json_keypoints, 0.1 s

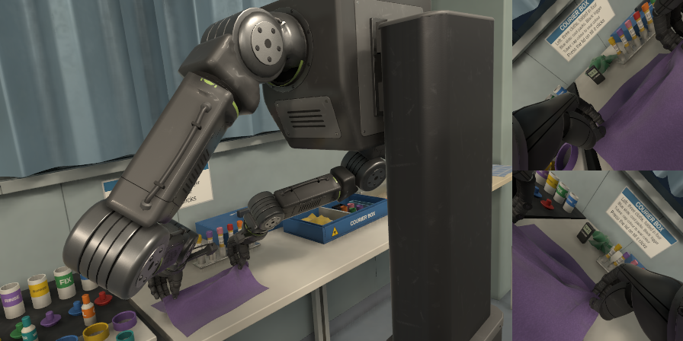R 403 26 50, 9 0 -100, 100 1 9, 0, tips 14 37 102, 17 50 105, 3 49 105, -11 46 103, -24 48 92. L 407 217 49, 8 -2 -100, -99 12 -8, 0, tips 14 -38 101, 18 -50 105, 3 -48 104, -10 -44 102, -24 -46 92. Base. Camera -352 564 473, 76 -63 -19, -65 -75 -10
{"right": {"points": [392.4, 25.8, 169.4, 392.8, 25.7, 49.0, 412.7, 25.9, 50.7], "thumb": [13.8, 37.4, 101.8], "index": [17.4, 50.3, 104.7], "middle": [2.8, 49.0, 104.8], "ring": [-10.9, 46.1, 102.7], "little": [-23.6, 47.6, 92.2]}, "left": {"points": [397.7, 219.6, 168.9, 397.1, 218.2, 48.5, 416.9, 215.9, 50.1], "thumb": [14.5, -38.5, 101.4], "index": [18.0, -49.8, 105.1], "middle": [3.2, -47.8, 104.1], "ring": [-10.3, -44.5, 102.0], "little": [-23.6, -46.0, 92.1]}, "base": [0.0, 0.0, 0.000]}

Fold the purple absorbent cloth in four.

{"right": {"points": [389.4, 21.4, 206.0, 397.8, 21.6, 85.9, 417.5, 22.5, 88.9], "thumb": [14.8, 49.5, 96.6], "index": [17.2, 40.7, 101.5], "middle": [3.1, 44.9, 103.2], "ring": [-10.9, 45.5, 102.2], "little": [-23.1, 47.0, 92.2]}, "left": {"points": [393.2, 217.0, 206.2, 401.3, 214.4, 86.1, 421.0, 212.1, 89.2], "thumb": [15.2, -49.6, 96.3], "index": [16.8, -39.6, 101.7], "middle": [3.7, -44.6, 103.1], "ring": [-10.3, -44.6, 102.0]}, "base": [0.1, 0.0, 0.000]}
